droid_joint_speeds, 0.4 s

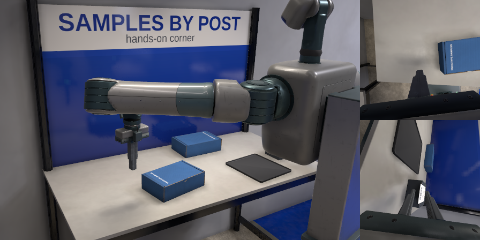R joints 39 86 -123 87 -100 -68 97, 375 -647 889, 94 19 -27, 29 -6 96, 32. L joints 92 49 -110 104 87 -72 55, 588 300 985, 0 0 -100, 1 -100 0, 0. Torso joints 836. Base. Camera -474 1025 1589, 70 -65 -30, -67 -74 3

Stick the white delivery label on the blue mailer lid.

[0.02, -0.13, 0.07, -0.20, 0.01, -0.02, 0.07, 0.76, 0.00, 0.00, 0.00, 0.00, 0.00, 0.00, 0.00, 0.97, 0.000, 0.000, 0.000, 0.000]
